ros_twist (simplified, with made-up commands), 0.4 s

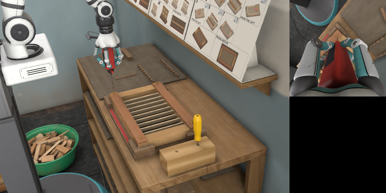R 403 4 224, -1 1 -100, 98 -18 -1, 39, tips 0 -29 145, 27 -12 146, 21 19 145, -7 25 144, -24 -3 144. Base. Camera 82 -1422 882, 27 82 -50, 93 -35 -8

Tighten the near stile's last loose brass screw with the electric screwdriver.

twist: {linear: {x: 0.000, y: -0.004, z: -0.008}, angular: {x: 0.03, y: 0.01, z: 0.00}}
gripper: {position: 0.024}
thumb: {thumb_x: 0.000, thumb_y: 0.000, thumb_z: 0.000}
index: {index_x: 0.000, index_y: 0.000, index_z: 0.000}
middle: {middle_x: 0.000, middle_y: 0.000, middle_z: 0.000}
ring: {ring_x: 0.000, ring_y: 0.000, ring_z: 0.000}
little: {little_x: 0.000, little_y: 0.000, little_z: 0.000}
cmd_vel: {linear: {x: 0.000, y: 0.000}, angular: {z: 0.000}}
